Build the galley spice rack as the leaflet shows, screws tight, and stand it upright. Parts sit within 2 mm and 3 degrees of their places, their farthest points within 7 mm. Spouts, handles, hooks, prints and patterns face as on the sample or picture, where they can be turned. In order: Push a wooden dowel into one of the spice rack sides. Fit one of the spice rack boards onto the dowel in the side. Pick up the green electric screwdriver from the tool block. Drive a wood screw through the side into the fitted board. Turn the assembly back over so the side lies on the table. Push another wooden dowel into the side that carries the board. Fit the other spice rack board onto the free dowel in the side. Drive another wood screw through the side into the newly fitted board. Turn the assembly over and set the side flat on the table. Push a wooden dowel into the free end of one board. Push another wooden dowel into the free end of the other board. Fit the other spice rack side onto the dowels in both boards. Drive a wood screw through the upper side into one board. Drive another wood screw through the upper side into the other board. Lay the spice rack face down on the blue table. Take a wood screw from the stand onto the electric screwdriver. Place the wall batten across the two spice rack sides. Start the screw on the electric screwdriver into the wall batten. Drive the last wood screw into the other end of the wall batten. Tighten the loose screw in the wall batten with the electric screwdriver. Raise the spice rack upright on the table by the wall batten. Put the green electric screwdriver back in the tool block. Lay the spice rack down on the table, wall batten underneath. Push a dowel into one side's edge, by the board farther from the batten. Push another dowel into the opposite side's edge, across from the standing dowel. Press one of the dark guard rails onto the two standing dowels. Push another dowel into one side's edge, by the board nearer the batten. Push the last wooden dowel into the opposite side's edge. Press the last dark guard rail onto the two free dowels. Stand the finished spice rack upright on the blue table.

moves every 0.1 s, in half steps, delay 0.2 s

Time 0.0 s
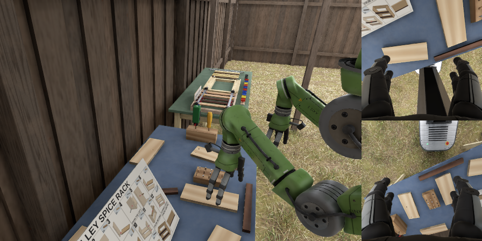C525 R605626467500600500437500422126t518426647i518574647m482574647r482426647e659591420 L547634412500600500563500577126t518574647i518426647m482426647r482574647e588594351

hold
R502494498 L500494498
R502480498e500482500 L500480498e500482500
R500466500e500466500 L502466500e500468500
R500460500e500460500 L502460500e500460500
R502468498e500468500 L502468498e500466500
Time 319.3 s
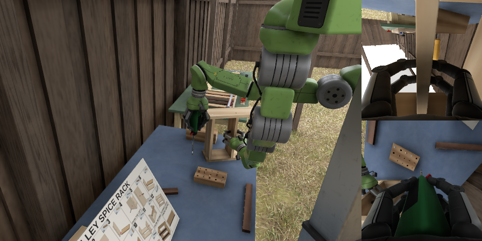C525 R524621497495600503402496478018t520484645i518518645m482518645r482482645e599565467 L578658551480499598402500480009t518512630i518487630m482487631r482513631e580601439

L482498499i501532463m501533473r501468477 B496488501
L480498500i501532463m501533473r501468477 B496487501
L478498500498502500500i501532463m501533473r501468477 B495486501
L476498498i501532463m501533473r501468477 B495485501
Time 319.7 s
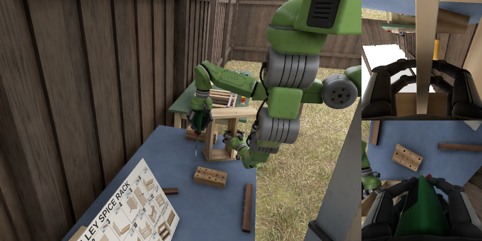C525 R529621497495600503402496478018t520484645i518518645m482518645r482482645e603565468 L578658551480499598402500480009t518512630i518487630m482487631r482513631e583602438

L474498498i501532463m501533473r501468477 B495485501
L474498498i501532463m501533473r501468477 B495485502
L472498500i501532463m501533473r501468477 B495484502
L472498498i501532463m501533473r501468477 B495484501
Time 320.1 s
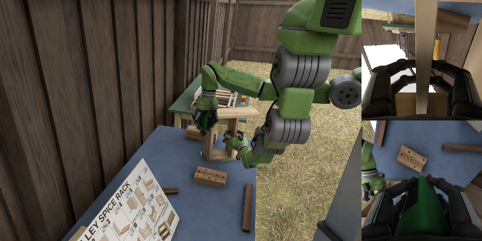C525 R535621497495600503403496478018t520484645i518518645m482518645r482482645e609565468 L578658551480499598402500480009t518512630i518487630m482487631r482513631e586602437

L472498498i501532463m501533473r501468477 B495484501
L472498500i501532463m501533473r501468477 B495484502
L472498498i501532463m501533473r501468477 B495484502
L474498498i501532463m501533473r501468476 B495484501
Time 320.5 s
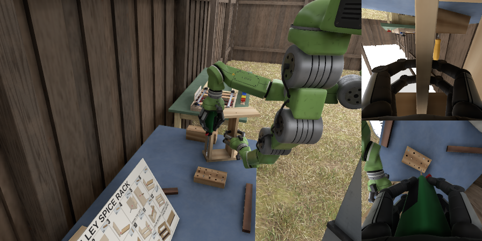C525 R542621497495600503403496477018t520484645i518518645m482518645r482482645e616565468 L578658551480499598402500480009t518512630i518487630m482487631r482513631e591602436

L474498500i501532463m501533473r501468477 B495485501
L476498500498502500500i501532463m501533473r501468476 B495486501
L478498498i501532463m501533473r501468476 B496487501
L480498498i501532463m501533473r501468477 B496487501
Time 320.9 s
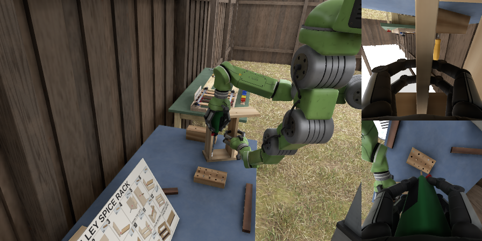C525 R547621497495600503403496477018t520484645i518518645m482518645r482482645e623565468 L578658551479499598402500479009t518512630i518487630m482487631r482513631e596603436

L482498499i501532463m501533473r501468477 B496489501
L484498499i501532463m501533473r501468477 B497490501
L488498499i501532463m501533473r501468476 B497491501
L490498499i501532463m501533473r501468476 B498492501
